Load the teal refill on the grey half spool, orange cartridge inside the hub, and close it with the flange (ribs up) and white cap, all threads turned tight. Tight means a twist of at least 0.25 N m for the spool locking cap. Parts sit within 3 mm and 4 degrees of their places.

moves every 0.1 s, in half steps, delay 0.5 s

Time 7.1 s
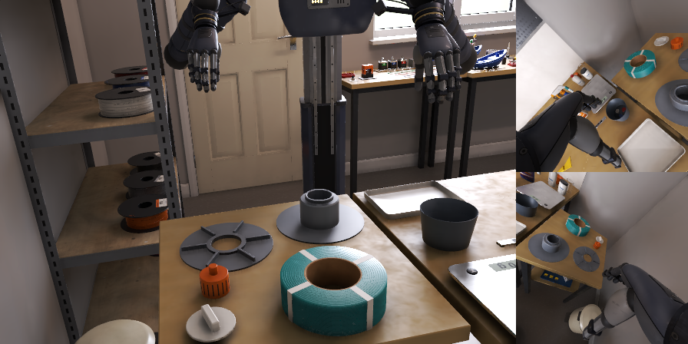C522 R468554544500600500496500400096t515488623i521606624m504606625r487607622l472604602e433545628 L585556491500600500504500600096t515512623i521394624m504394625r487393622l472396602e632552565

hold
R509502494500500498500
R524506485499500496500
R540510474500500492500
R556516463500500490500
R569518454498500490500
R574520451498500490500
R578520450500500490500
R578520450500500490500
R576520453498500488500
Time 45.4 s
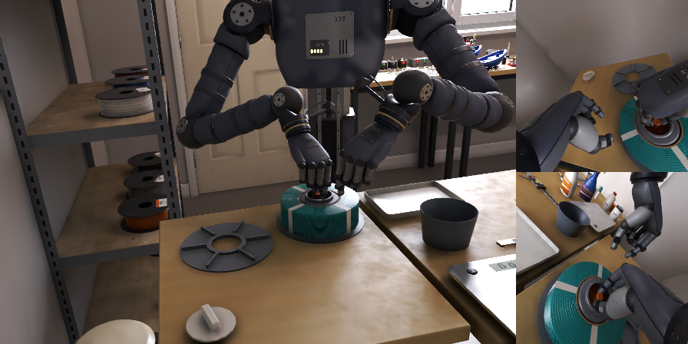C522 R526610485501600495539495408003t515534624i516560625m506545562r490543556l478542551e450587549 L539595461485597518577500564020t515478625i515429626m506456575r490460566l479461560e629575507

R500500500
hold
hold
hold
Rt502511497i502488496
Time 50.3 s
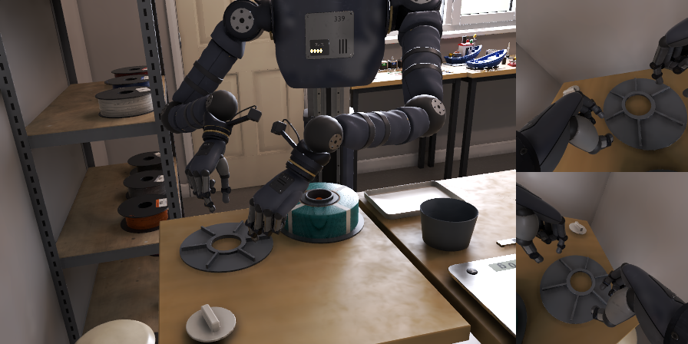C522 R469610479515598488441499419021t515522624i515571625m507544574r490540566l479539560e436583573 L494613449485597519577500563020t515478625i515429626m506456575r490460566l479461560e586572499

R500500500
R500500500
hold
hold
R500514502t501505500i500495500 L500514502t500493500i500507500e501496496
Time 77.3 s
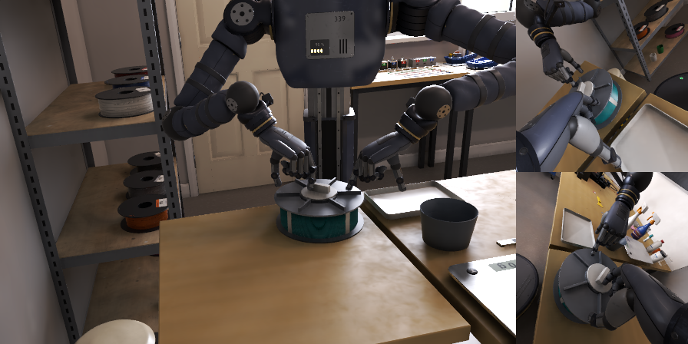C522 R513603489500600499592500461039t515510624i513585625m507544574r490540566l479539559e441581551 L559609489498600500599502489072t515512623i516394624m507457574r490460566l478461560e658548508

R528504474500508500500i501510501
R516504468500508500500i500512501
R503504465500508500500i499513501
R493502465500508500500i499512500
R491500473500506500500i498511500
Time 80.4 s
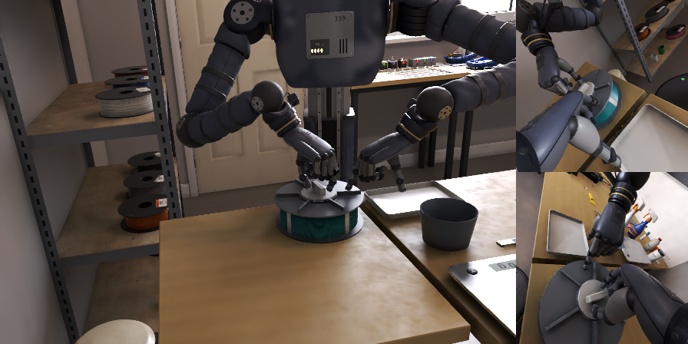C522 R526604485500600499589500455019t515524624i515574626m506543574r490540566l479539560e451585544 L559609489496600500599504489073t515512623i515393623m507457574r490460566l478461560e658548509

R498502498500556500500m500500497r500500497l501501497 Li501508502
R497502496500558500500t504505499e540530527 Li501509503
R497502496500560500500t504503499i499496499m500500497r500500497l500500498 Li501510503
R500502498500560500500t504501500i499498499m500500497r500501497l500500498 Li501511503
R498502498500556500500t504501500i499500500r500501498 Li501513503
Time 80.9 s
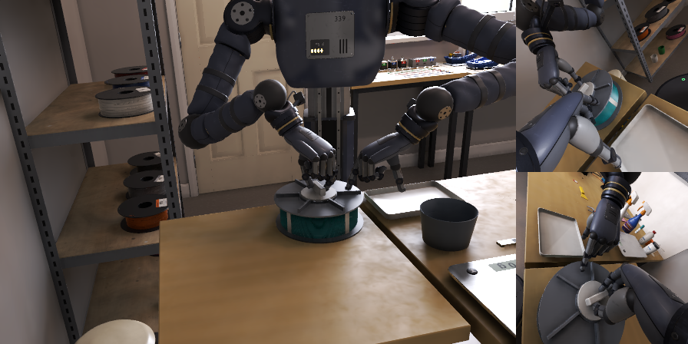C522 R526603485500600500582500443011t514528624i516566625m506543573r490540564l478539559e453587546 L559609489496600500599504489072t515512623i515394623m507457574r490460566l478461560e658548509

R497500496500554502500r500501500 Li501514504
R497502496500548502500t505503500i499496499
R495502497500542502500 Li502514504
R493502497500532502500i498497499
R493502497500526502500m500500501l500500501
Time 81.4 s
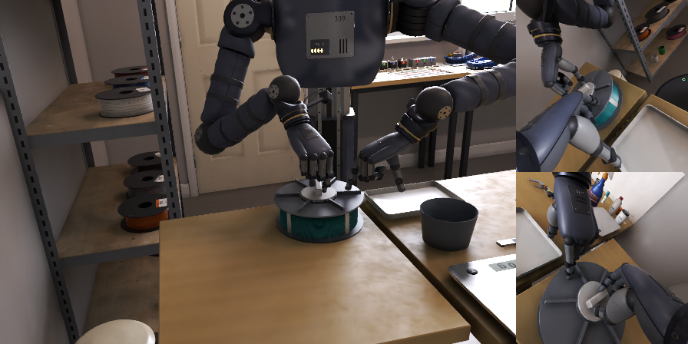C522 R527603485501600500542500409012t511527623i516566625m506544569r490540560l479540555e463594552 L559609489495600500599505489072t515512623i515394623m507457574r490460566l478461560e658548509

R495500497500518502500t511503501i498499500r500500501
hold
Ri498500500m500500501r500500501l501500501
R495502497i498501500m500500502r500500501
Rt511503501m500500502r500500502l500500501
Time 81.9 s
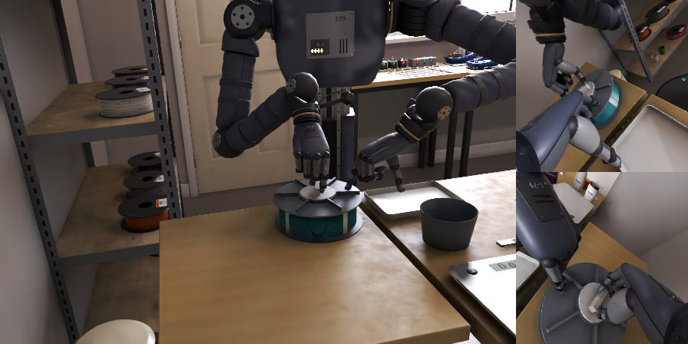C522 R527603485500600500504500400013t504526623i517565625m506543568r490541560l479540554e474598554 L559609489495600499599505489072t515512623i515394624m507457574r490460566l478461560e658548509

R495502497500486500500t511500501i499504500m500500502l500500501e469492490
R495502497500460500500t512491502i498513501m500500502r500500502l500500502e431478479
R497500496500444502500t511482501i498522500m500500503r500499503l501499503
R499496496500440500500t507481500i498522500m500500503
R502486498500456500500t504485499l500500501 L508512500
R500478498500480500500t502493500l500500501 L508498500
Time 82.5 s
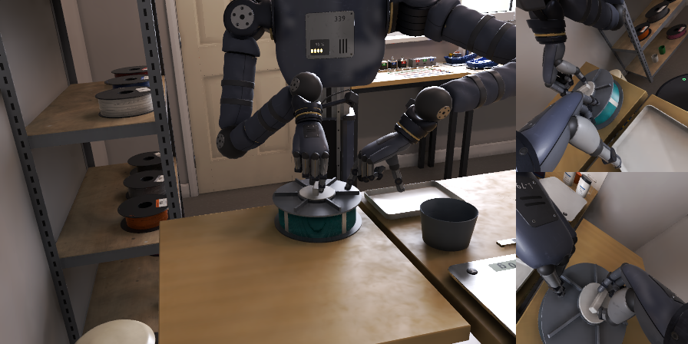C522 R527603485500600500499500400013t503526623i517564625m506543570r490541562l478540556e476598554 L559609489496600499599504489072t515512623i515394624m507457574r490460566l478461560e658548509

R496466499500492500500t501498500 L510478500
R490456502500492500500 L514456499
R478446504500486500500 L524436497i500499500
R462442505500482500500 L538424497i499489497
R446442506500480500500 L552422494i498488497
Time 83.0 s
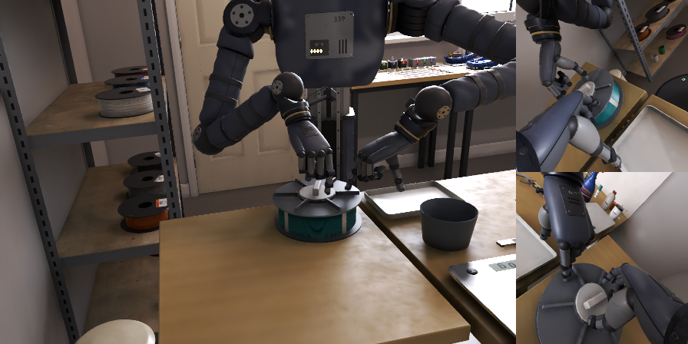C522 R526601484499600500540500408047t515504624i515589625m506543574r490540566l479539559e461593550 L559609489496600500599504489071t515512623i515396624m507457574r490460566l478461560e658548509

R436448508500478500500 L562426492i499491497
R436458508502478500500 L564436492
R444464507502478500500 L556446493
R456472506500480500500 L544458494
R466480505500482500500 L533470494
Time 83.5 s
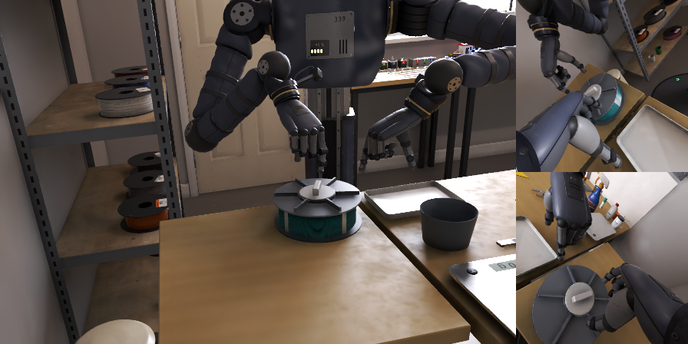C522 R520588485500600499551500414048t515504624i515589625m506543574r490540566l479539560e457588544 L566594488500600499599500489069t515512623i516401626m507457574r490460566l478461560e662542510

R480490502500488500500 L522482496
R492496500
hold
hold
hold
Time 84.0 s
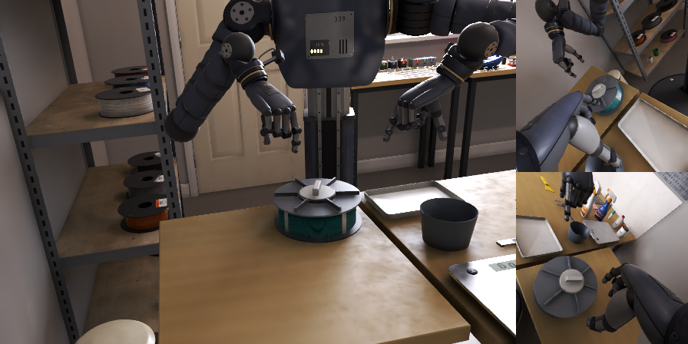C522 R506578487500600499567500425048t515504624i515589625m506543574r490540566l479539560e444581545 L580579486500600499599500489072t515512623i515394624m507457574r490460566l478461560e672532520

hold
hold
hold
hold
R500500502
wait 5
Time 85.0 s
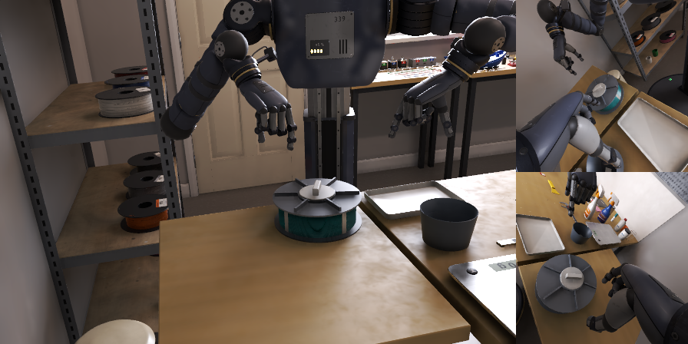C522 R504577487500600499569500428048t515504624i515589625m506543574r490540566l479539560e441579545 L582578486500600500599500489072t515512623i515394623m507457574r490460566l478461560e673531521

hold
hold
hold
hold
hold
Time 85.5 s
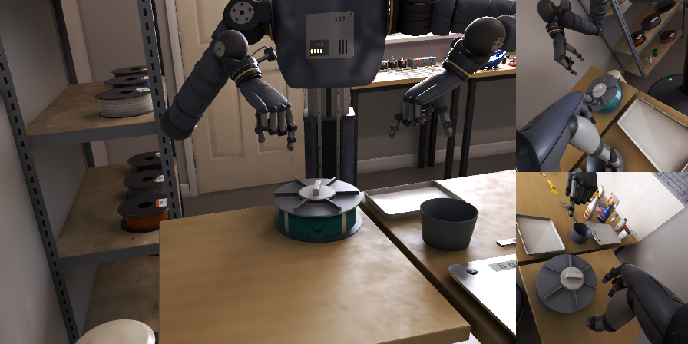C522 R504577487500600499569500428048t515504624i515589625m506543574r490540566l479539560e441579545 L582578486500600500599500489072t515512623i515394623m507457574r490460566l478461560e673531521

hold
hold
hold
